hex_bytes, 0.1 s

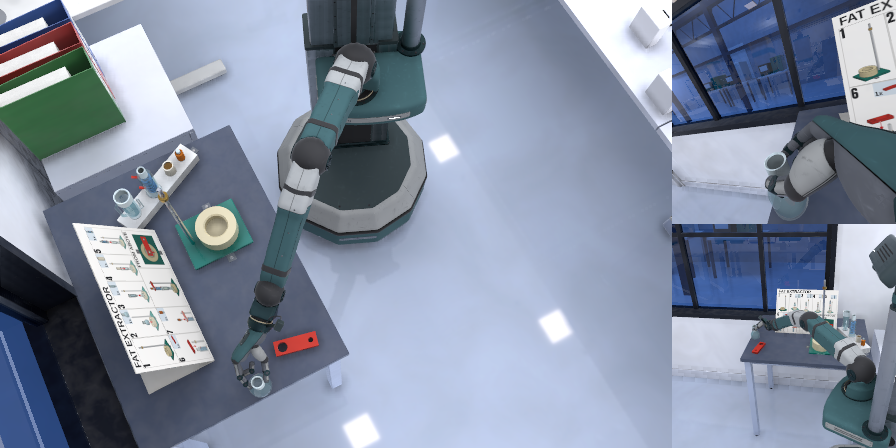R -231 1881 235, 32 54 -78, -93 0 -38, 15, tips 15 26 124, 16 67 125, 6 44 73. Base. Camera 1959, -1 94 33, 100 1 0

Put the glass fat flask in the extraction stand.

800800800800800800FFF8037F48098008008008018017F0800800800
